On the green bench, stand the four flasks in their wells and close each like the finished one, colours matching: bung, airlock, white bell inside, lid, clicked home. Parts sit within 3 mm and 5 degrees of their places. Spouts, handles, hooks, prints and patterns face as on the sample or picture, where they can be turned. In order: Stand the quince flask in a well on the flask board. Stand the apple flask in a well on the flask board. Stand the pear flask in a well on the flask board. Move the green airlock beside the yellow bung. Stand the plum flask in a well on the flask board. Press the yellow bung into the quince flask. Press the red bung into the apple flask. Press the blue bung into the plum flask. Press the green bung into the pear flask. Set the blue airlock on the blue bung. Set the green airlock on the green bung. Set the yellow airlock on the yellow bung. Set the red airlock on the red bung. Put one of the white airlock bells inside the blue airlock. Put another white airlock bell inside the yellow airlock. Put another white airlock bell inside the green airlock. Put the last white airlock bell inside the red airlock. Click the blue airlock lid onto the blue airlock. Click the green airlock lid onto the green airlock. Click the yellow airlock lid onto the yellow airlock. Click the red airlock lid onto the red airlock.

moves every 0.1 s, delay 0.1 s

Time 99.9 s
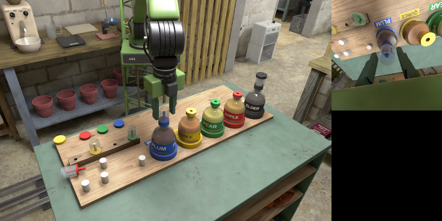C535 R499617410501600499583500555049e483489505

R494466503
R485476506
R477493509
R470513510
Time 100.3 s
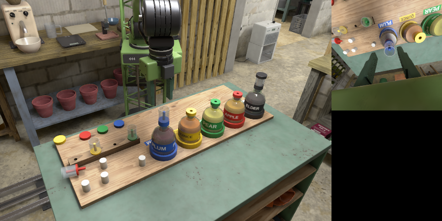C535 R495605412501600499583500555052e481484510

R467526512
R466535512
R467537512
R471537511
